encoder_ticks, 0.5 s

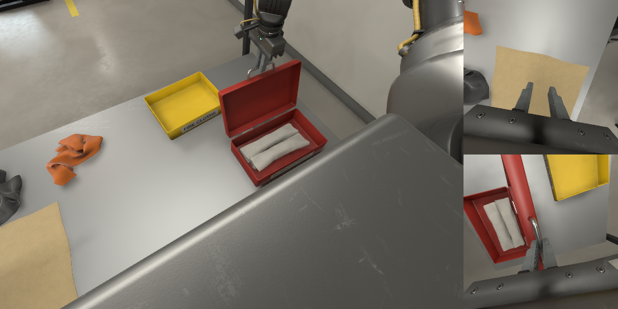R joints 110 49 -121 96 -70 8 46, 551 -411 286, 9 0 -100, 100 -2 9, 10. L joints 98 66 -122 104 -60 4 36, 440 456 173, 1 -14 -99, -100 0 -1, 31. Torso joints 863. Base. Head -31 61. Camera 108 -34 741, 41 -25 -88, -52 -86 0
3305,2606,674,3137,1252,2136,2575,10,3162,2798,657,3228,1366,2089,2460,31,863,0,0,2048,1694,2742

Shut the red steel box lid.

3349,2658,660,3264,1219,2136,2637,7,3162,2798,657,3229,1367,2088,2460,31,864,0,0,2048,1694,2742
